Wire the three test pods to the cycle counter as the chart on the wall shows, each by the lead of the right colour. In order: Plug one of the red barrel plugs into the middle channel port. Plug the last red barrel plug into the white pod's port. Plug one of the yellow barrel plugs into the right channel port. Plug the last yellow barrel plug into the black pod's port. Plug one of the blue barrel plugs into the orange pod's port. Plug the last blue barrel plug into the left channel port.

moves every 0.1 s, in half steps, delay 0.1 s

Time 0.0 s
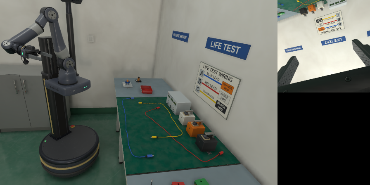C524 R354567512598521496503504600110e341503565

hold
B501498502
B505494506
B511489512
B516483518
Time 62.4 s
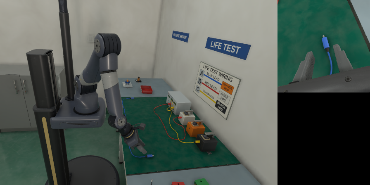C524 R518655412562578510514501401040e467527425

hold
hold
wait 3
R501500502
R502500503
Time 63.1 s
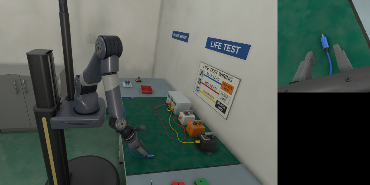C524 R519656412562578509514501401040e468528424

hold
hold
hold
R509508499499500498494
R519520500
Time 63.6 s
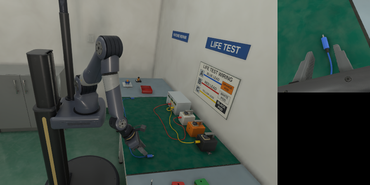C524 R519656412562578509514501401040e468528424

R529530500500498500500
R532534501497498499500
R524530501497498499500
R517520501
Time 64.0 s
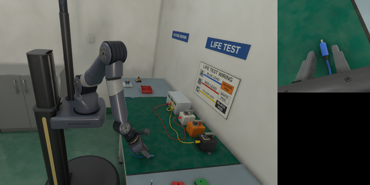C524 R525662412562578509515500401034e474534422

R508510502
hold
hold
hold
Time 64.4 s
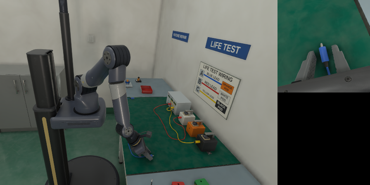C524 R527665413562578509515499401034e476537422

R500498500500500500466
hold
hold
R498500501
hold
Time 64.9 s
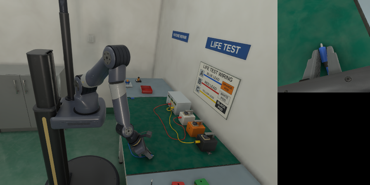C524 R527665412562578509515499401014e476537422

hold
R498498501
R496486500
R494468502
R504444514
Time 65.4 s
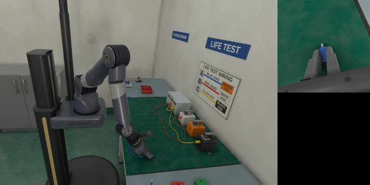C524 R527664412562578509515499401013e476536422

R522430531
R549438554
R572454570
R585470581
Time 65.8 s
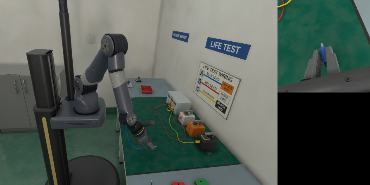C524 R532651419562578509515499401013e474526433

R586480582
R588486581502498499500
R589490583
R586492582
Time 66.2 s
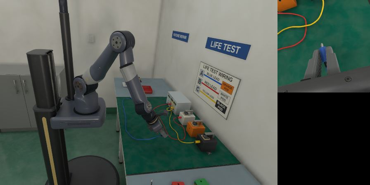C524 R551647437562578510516500401013e481524447

R586492582500500500500
R583488577
R579484571
R572484556
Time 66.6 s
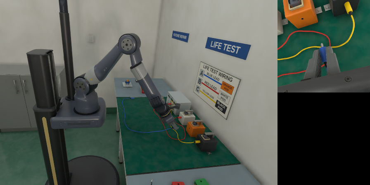C524 R570645455561578510516500401013e489527460

R564488540501500502500
R545494521
R529496508
R513498501
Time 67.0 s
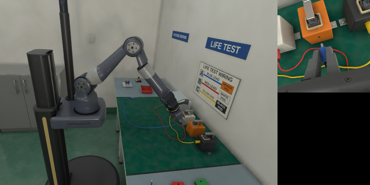C524 R583643465561579510517500401013e494531465

hold
hold
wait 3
R496496498
hold
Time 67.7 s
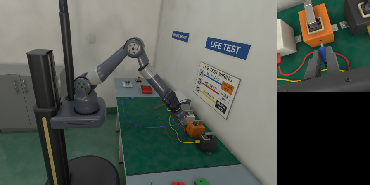C524 R585643465561579510517500401013e495532466

hold
hold
R500518504
R503538508
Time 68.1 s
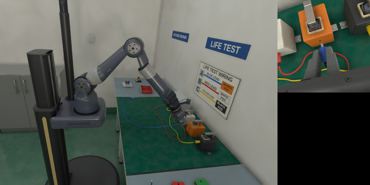C524 R585643465561579510516500401013e494532466

R504546509499498498500
R504544509
R508536509
R513522506
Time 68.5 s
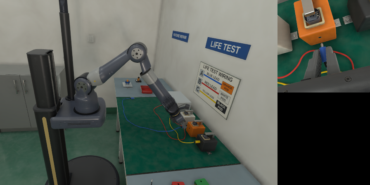C524 R586653467561578511517500402013e499538466

R515510505
R515504505
R517498504
R516496502
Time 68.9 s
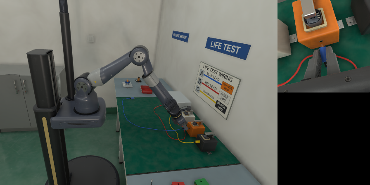C524 R590656468561578511517500402013e502542467

R518496503
R524496504
R525494503
R525494503
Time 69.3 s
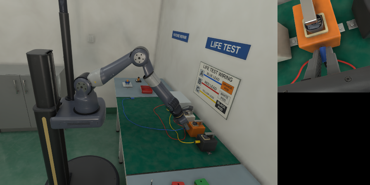C524 R592656468560579511517500402013e503543467

R521494503
hold
hold
R507496500
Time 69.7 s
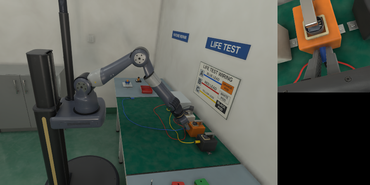C524 R593656468560580511517500402013e504544467

R496498498
R493498497
hold
R494498499
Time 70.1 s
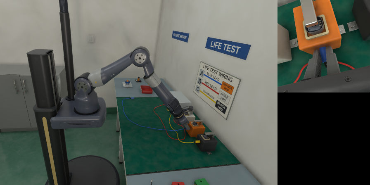C524 R593656468561578511517500402013e503543467

hold
R494498499500500500513
hold
hold
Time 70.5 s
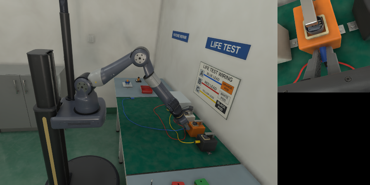C524 R593656468561578511517500402019e503543467

hold
hold
hold
R487486499500500500514
R474474500
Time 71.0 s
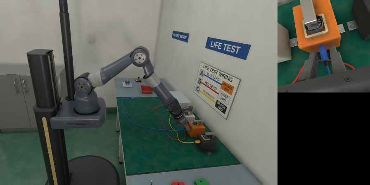C524 R592656468561578511517500402026e503543467

R453464516505502504500
R436464537509504511500
R421478565510504520500
R416496587512504526500
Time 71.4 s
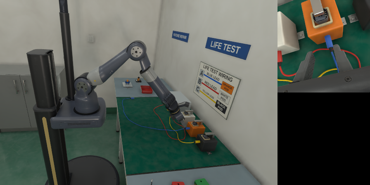C524 R583649472559580512516504401040e497534469

R417506596510504527500
R415506597507504526500
R416504595504502524500
R416502595501502523500
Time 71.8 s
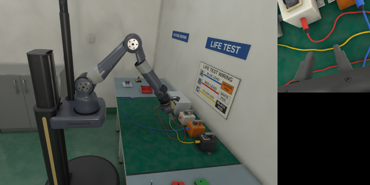C524 R565649492543589517511513401040e491527479

R419504593495502522500
R419502593492502517500
R420502590490502514500
R421500591488500510500
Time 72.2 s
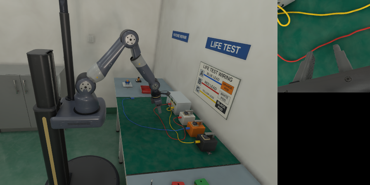C524 R547650512529595513508511401040e485524491

R421502591484500505500
R423500590486498500500
R427500590487498494500
R427500590488496489500
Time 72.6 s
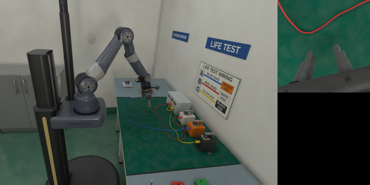C524 R530651532525597502509500400040e476522506

R426500593490496485500
R428498592493496481500
R429498593498494478500
R430500595503494475500
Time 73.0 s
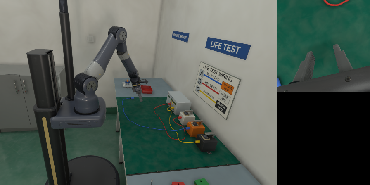C524 R514651553536593495512490401040e465523521

R430500598510494472500
R431500597515492471500
R436504593520492475500
R448512581520494480500
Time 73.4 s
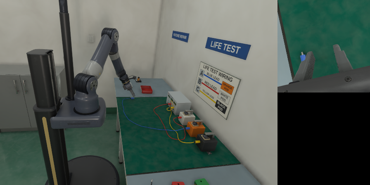C524 R498651574554584502515493401040e451527534

R474522548511498488500
R497526518505500497500
R507518503
hold
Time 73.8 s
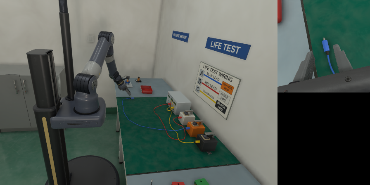C524 R492655586562578511517500401040e445533542

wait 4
R501500497
hold
hold
R501498497
hold
R501500497500500500494
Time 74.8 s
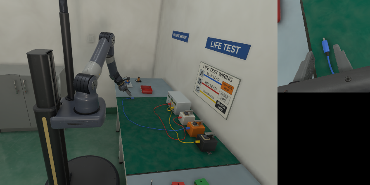C524 R492656585562578511517500401040e446534543

R506510498
R513520499499502498500
R519530497
R522536498500502500500
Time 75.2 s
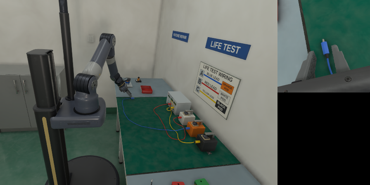C524 R494659585562577510516500401034e447536544

R521530499
R517520501
hold
hold
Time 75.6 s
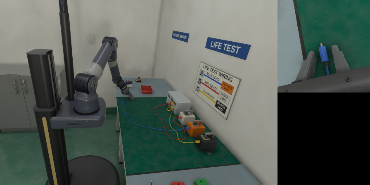C524 R498666586562578510516500401034e451542547

R499498498
hold
R499500498500500500466
hold
hold
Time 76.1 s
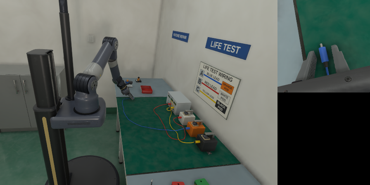C524 R498666586562578510516500401029e451542547

hold
hold
hold
R499496498
R496482498
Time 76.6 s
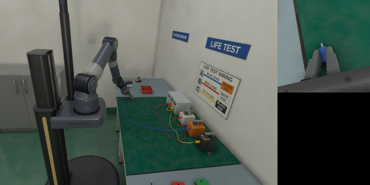C524 R498666586562578510516500401012e451542547

R497464495
R511442488
R536430479
R569436470
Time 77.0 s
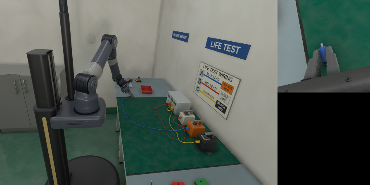C524 R499658585562578510516500401012e450536543

R597452462
R612470459
R618480457
R618488457
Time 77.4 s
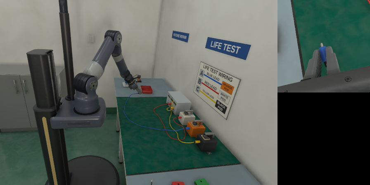C524 R518648578562578510516500401012e460530533

R616490459
R616488459
R616486459
R608484464
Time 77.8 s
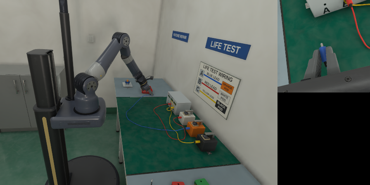C524 R544646569562578510516500401013e473532525

R597484473
R571490488
R544494498
R519496500
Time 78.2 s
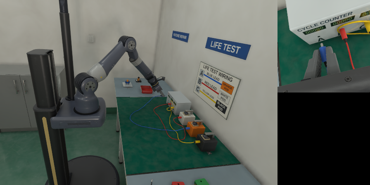C524 R565643564562578510516500401013e483536520

R504496500500498500500
R499498498
hold
hold
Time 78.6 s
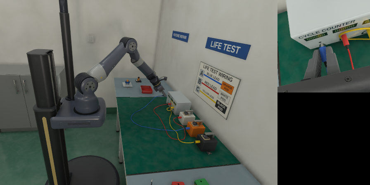C524 R568643564562578511517500401013e484537520

hold
R496498498
hold
R497496499
hold
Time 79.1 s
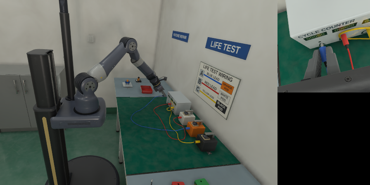C524 R567643564562578511517500401013e484537520

hold
hold
R499518503
R502536506
R503546508501500497500
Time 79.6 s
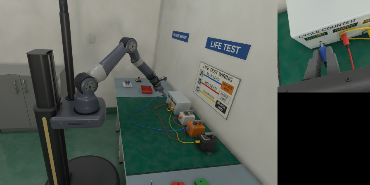C524 R567645565562578511517500401013e484538521

R503544508
R505536508
R510524505
R514512503
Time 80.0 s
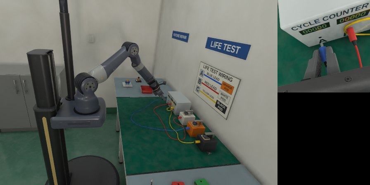C524 R569654567563577511517500401013e487546524

R516502502
R517498501
R517496501
R520496501
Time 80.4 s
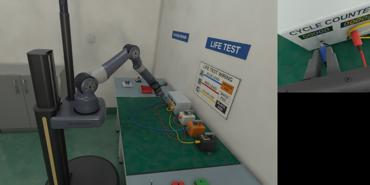C524 R572656568563577511517500401013e489549525

R521494503
R521494503502498499500
R521494503
R518494503
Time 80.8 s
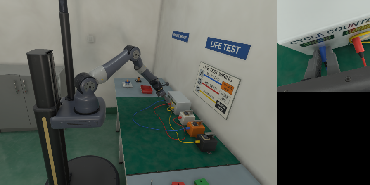C524 R575656568562578510517500401013e491551525

hold
hold
R506496501
R494498499
